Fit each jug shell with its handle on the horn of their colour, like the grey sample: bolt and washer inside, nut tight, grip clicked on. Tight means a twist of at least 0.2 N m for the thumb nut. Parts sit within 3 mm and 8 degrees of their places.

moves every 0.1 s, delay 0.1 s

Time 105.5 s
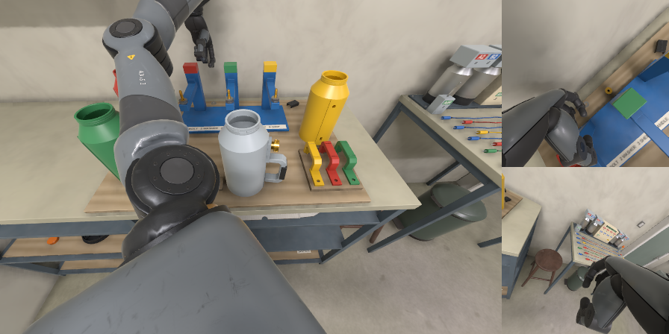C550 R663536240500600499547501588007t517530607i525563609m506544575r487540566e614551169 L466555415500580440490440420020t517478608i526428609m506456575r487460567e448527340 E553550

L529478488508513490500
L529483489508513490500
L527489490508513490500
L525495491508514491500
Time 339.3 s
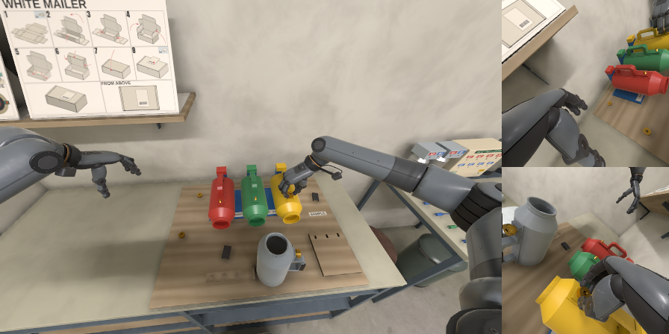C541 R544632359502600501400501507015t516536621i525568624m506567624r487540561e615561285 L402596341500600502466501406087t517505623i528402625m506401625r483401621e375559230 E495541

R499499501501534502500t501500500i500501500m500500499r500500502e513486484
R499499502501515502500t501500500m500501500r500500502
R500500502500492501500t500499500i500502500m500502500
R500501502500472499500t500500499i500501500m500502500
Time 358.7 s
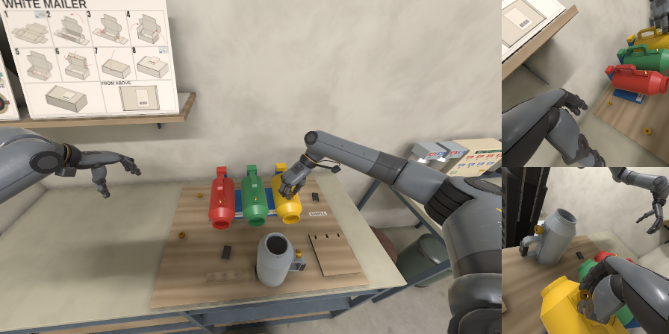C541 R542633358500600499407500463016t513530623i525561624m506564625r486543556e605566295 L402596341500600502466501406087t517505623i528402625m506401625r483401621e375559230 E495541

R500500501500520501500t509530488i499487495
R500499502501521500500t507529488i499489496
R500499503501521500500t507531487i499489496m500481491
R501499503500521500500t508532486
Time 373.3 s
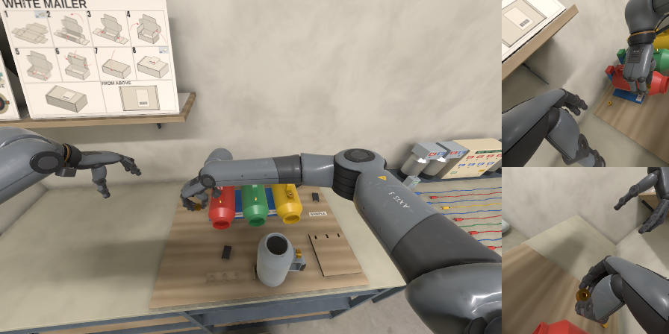C541 R457629342500600501401500489018t516528623i525563625m506561624r486543556e561562313 L402596341500600501466501406087t517505623i528402625m506401625r483401621e375559230 E495541

R534489507499481500500
R534491507499481499500
R535492507500480499500e511498499
R535493507500480500500e508498500
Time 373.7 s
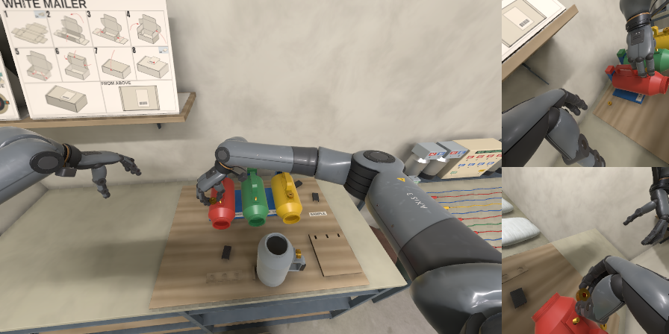C541 R471625345500600501408501461018t516528623i525563625m506561624r486543556e568562312 L402596341500600501466501406087t517505623i528402625m506401625r483401621e375559230 E495541

R535494508499481500500e507500499
R535496507499481499500e505500499
R535496507499481499500e503499500
R534496508499481499500e503498499
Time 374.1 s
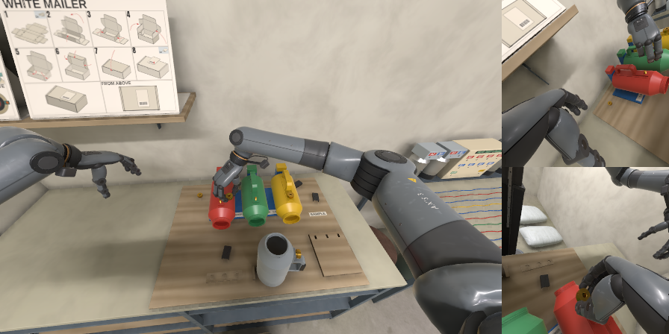C541 R486623348500600500422500437018t516528623i525563625m506561624r486543556e571562312 L402596341500600501466501406087t517505623i528402625m506401625r483401621e375559230 E495541

R534496507500481500500e503499500
R534497507500481500500e503496500
R533500507499482499500
R529504506499484499500
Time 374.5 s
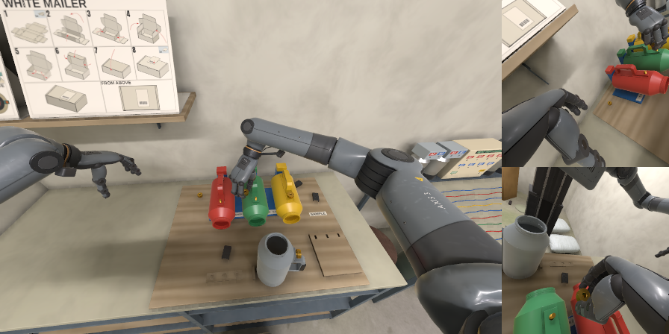C541 R500621352500600500443500418018t516528623i525563625m506561624r486543556e573561312 L402596341500600501466501406087t517505623i528402625m506401625r483401621e375559230 E495541

R521509504500488499500
R514513503500492499500
R507511501500496500500
R503508500
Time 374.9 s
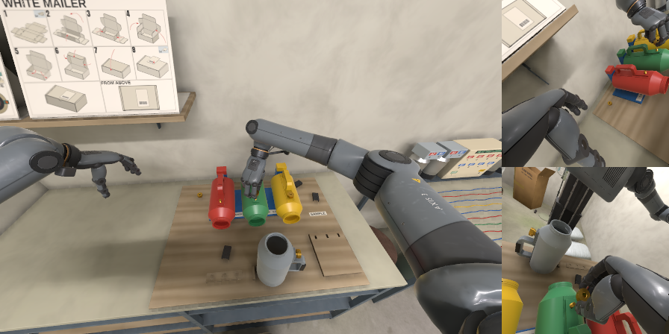C541 R507626353500600500454500411018t516528623i525563625m506561624r486543556e572563311 L402596341500600501466501406087t517505623i528402625m506401625r483401621e375559230 E495541

R501504500
R500502500
hold
hold
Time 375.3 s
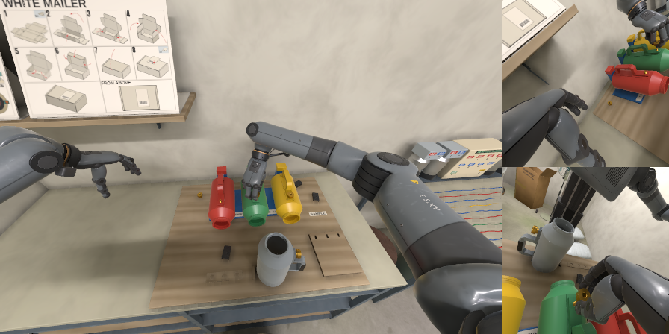C541 R507627353500600500454500411018t516528623i525563625m506561624r486543556e572563311 L402596341500600501466501406087t517505623i528402625m506401625r483401621e375559230 E495541

R500500500
R500501500
R501503501500499500500
R501504501
R500504501
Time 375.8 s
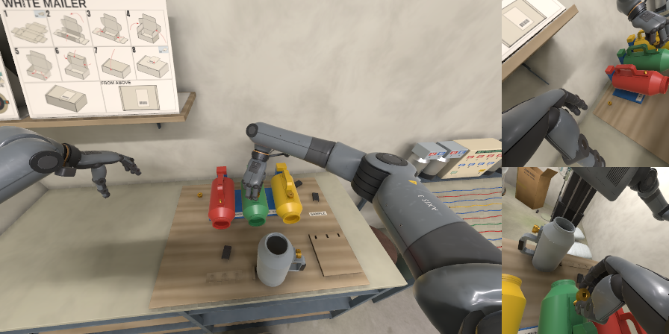C541 R507628353500600500455500411018t516528623i525563625m506561624r486543556e571564312 L402596341500600501466501406087t517505623i528402625m506401625r483401621e375559230 E495541

R500503500
R500502500
R500502499
R499503499
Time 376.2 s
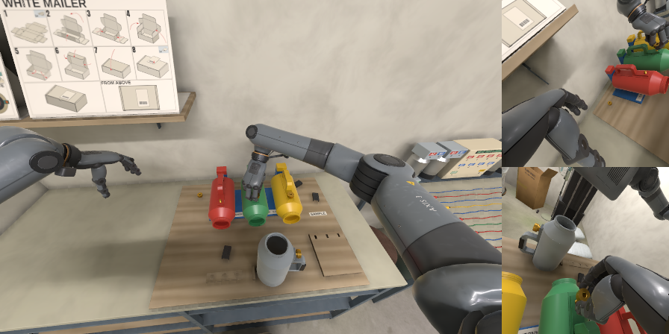C541 R507630354500600500455500411018t516528623i525563625m506561624r486543556e571565311 L402596341500600501466501406087t517505623i528402625m506401625r483401621e375559230 E495541

R500505500
R500505500
R501505500
R501505501
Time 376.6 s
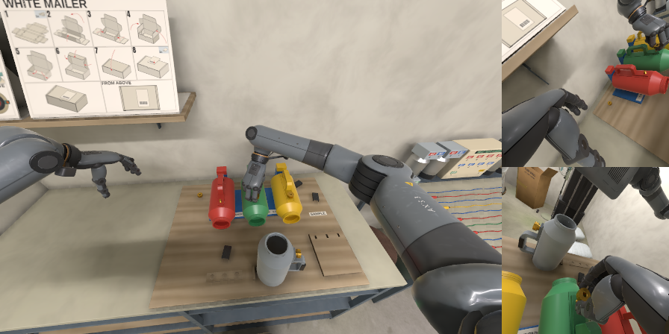C541 R507631354500600500455500411018t516528623i525563625m506561624r486543556e571565312 L402596341500600502466502406087t517505623i528402625m506401625r483401621e375559230 E495541

hold
hold
R500502500
R500500500
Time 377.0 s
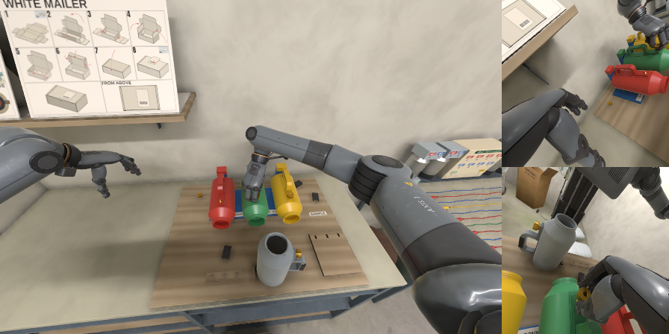C541 R507631354500600500455500411018t516529623i525564625m506562624r486543556e571565312 L402596341500600502466502406087t517505623i528402625m506401625r483401621e375559230 E495541

R500496500
R500492499
R500491499
R500493499
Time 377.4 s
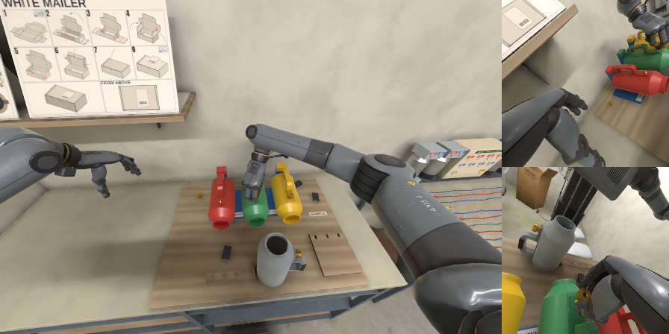C541 R507628353500600500455500411018t516528623i525564625m506562624r486543556e571564311 L402596341500600501466501406087t517505623i528402625m506401625r483401621e375559230 E495541

hold
hold
hold
R500500501t501509498i499492498
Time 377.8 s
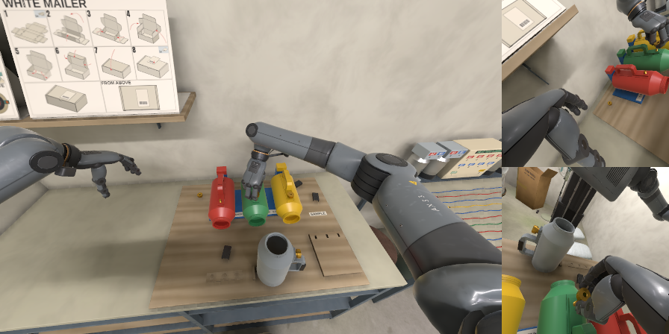C541 R507627353500600500455500411018t516528623i525564625m506562624r486543556e572564311 L402596341500600501466501406087t517505623i528402625m506401625r483401621e375559230 E495541

R501501501
R501503501
R501504501
R501504501
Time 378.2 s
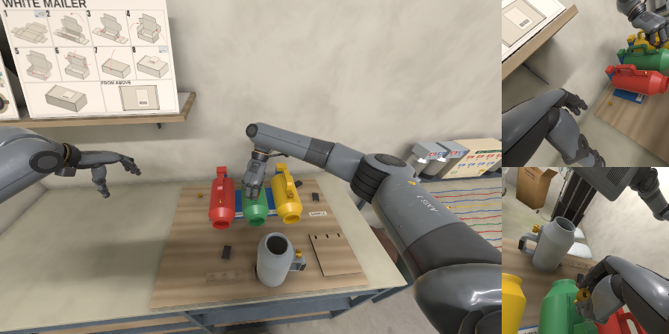C541 R507629354500600500455500411018t516528623i525563625m506561624r486543556e571565312 L402596341500600501466501406087t517505623i528402625m506401625r483401621e375559230 E495541

R500503501
R499502500
R499502499
R500503499
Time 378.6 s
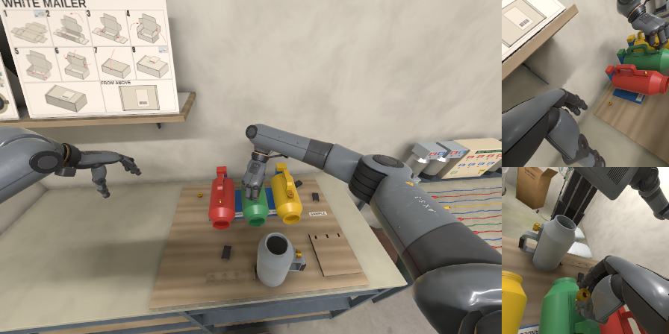C541 R507630354500600500455500411018t516528623i525563625m506561624r486543556e570565311 L402596341500600501466501406087t517505623i528402625m506401625r483401621e375559230 E495541

R500504499
R500505500
R500504500
R501503500
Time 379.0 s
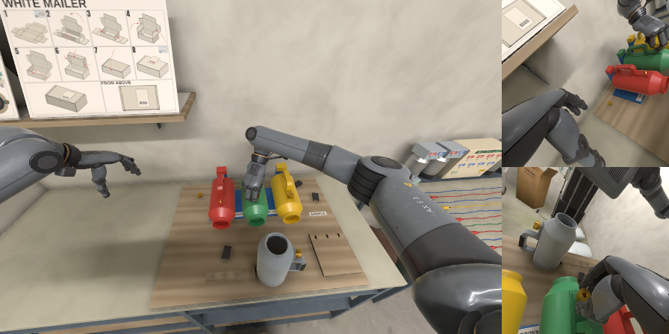C541 R507632354500600500455500411018t516528623i525563625m506561624r486543556e570566311 L402596341500600501466501406087t517505623i528402625m506401625r483401621e375559230 E495541

hold
hold
hold
hold
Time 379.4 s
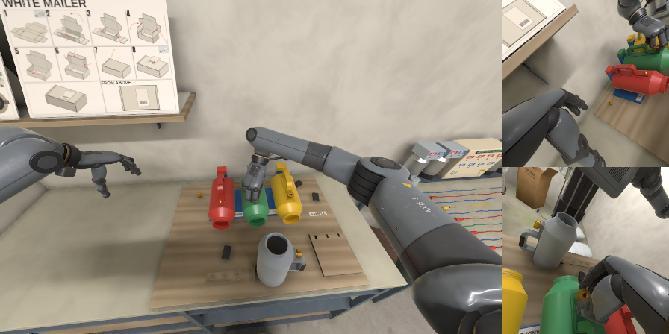C541 R507632354500600500455500411018t516528623i525563625m506561624r486543556e570566311 L402596341500600501466501406087t517505623i528402625m506401625r483401621e375559230 E495541

hold
R500499499500511500500t503517496i499490497m500494498r500500501e512495498
R500499499500523500500t503524492i499487495m500491496
R501499499500537500500
R501499499500549501500t504522493i499487496
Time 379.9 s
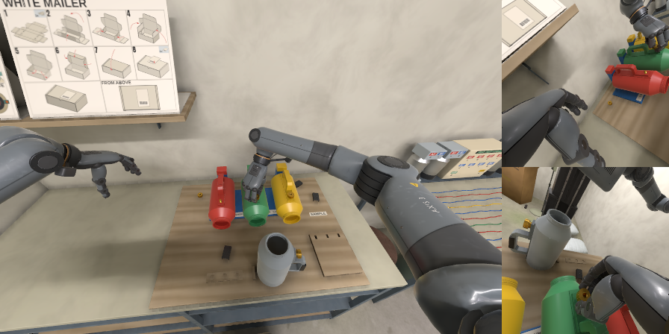C541 R507632354501600500435500424017t516528623i525562624m506561624r486543557e579566309 L402596341500600501466501406087t517505623i528402625m506401625r483401621e376559230 E495541

R501499499501554501500m500491497e550492480
R501499499501554501500t504521494i499488496r500500499
R500499499500548501500t504519494m500492497
R500499499500542501500t503516496i499490497m500493498
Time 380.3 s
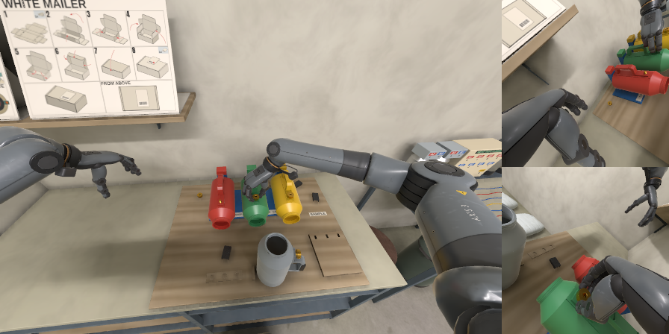C541 R507632354501600500400501491017t516529623i525563625m506561625r486543557e597562301 L402596341500600501466501406087t517505623i528402625m506401625r483401621e375559230 E495541

R500500499500537501500t502510497i499493498m500496498e518486489
R500499498500532501500t500503500i500498500m500499500
R500499498500523500500t500500499i500501500m500501500
R500500498500503500500t500499500i500501500m500501500
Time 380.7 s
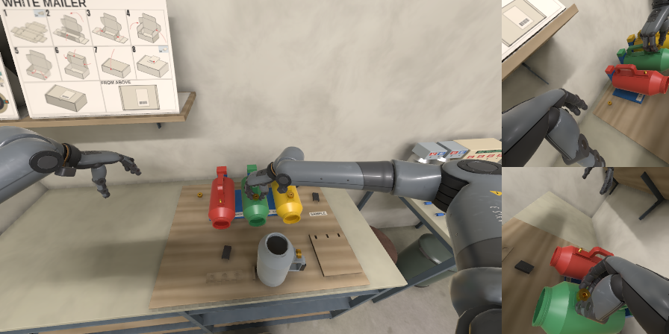C541 R507632354500600500409500541019t515527624i525563625m506562625r486543556e603558298 L402596341500600501466501406087t517505623i528402625m506401625r483401621e375559230 E495541

R501501499501483500500t501499500i500502500m500501500
R501501501501471499500t501498500i500502500m500502500
R500500501500466499500t501496500i500505500m500505500r500499502e486510509
R499499500500462500500t501498500i500504499m500506499r500499505
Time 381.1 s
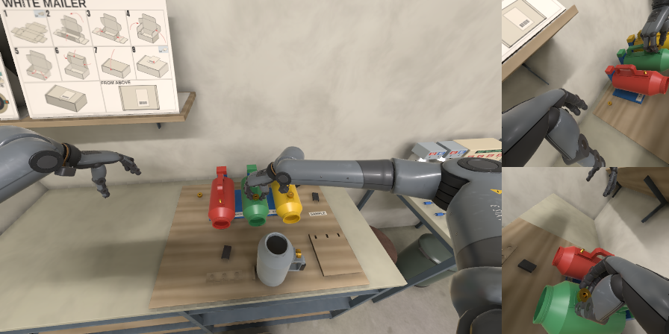C541 R508632354501600501401501516023t516526624i525566625m506565625r486543556e599559301 L402595341500600502466501406087t517505623i528402625m506401625r483401621e375559230 E495541

R500500499500455500500r500500506
R500500500500448500500t500501500m500501500r500499505
R500500501499445499500r500499505
R499499501500448499500t500504500i500498500m500497500r500498505
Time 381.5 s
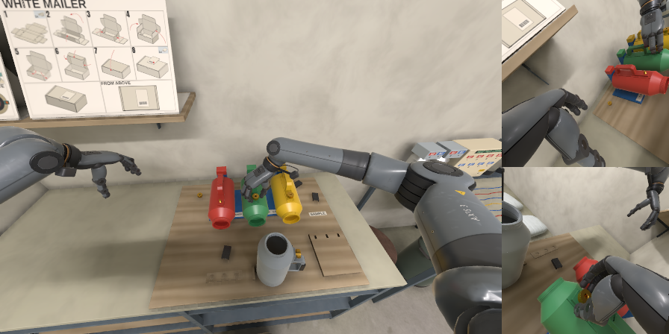C541 R507632354499600500414500449029t517524624i526569624m506570625r487541563e583566308 L402596341500600502466501406087t517505623i528402625m506401625r483401621e375559230 E495541

R499499500500458499500t500505500i500497500m500495500
R500500500500473499500t500502500i500497500m500495500
R501500500500496499500t500499500i500496500m500495500e494496502
R502500500501519499500
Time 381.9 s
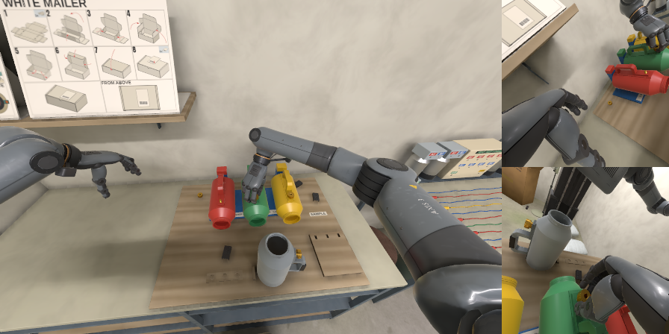C541 R507632354499600499450499413023t517526624i525567624m506565625r487540567e573566311 L402596341500600501466501406087t517505623i528402625m506401625r483401621e376559230 E495541

R502500500501538499500i500497501
R501500499500549500500t501514497i500496499m500495498r500501499
R501500499500554501500t504534487i499487495m500486493r500500497e549491480
R501500499500554501500t507547475i498479490m500478487
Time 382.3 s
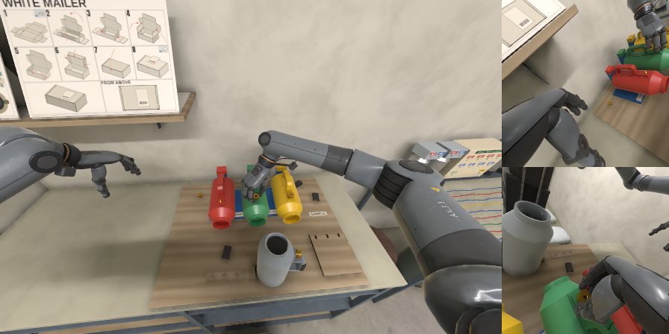C541 R507632354501600500411501455019t516528623i525563624m506563624r487540566e590564305 L402596341500600501466501406087t517505623i528402625m506401625r483401621e375559230 E495541

R500499499500548501500t506541479i498481492m500478489r500500497
R499499499500541501500t505537482m500479490r500500497
R499499499500537500500t503525491i499488496m500486494r500500499
R500499498500532500500t501506498i500497499m500496498r500500501
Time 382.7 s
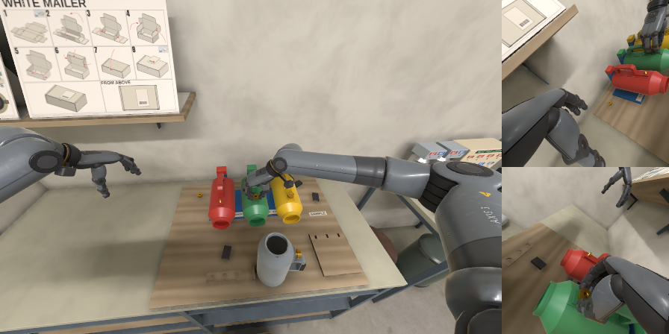C541 R507632354501600499402501521016t516531623i525563624m506563624r487540562e601559299 L402596341500600501466501406087t517505623i528402625m506401625r483401621e375559230 E495541

R500499498501521501500t500499500i500501500m500500499r500500502
R500499499501501501500i500501500m500501500
R500500499500482500500t501499500i500502500m500501500
R500500500500470499500t501499500i500502500m500502500
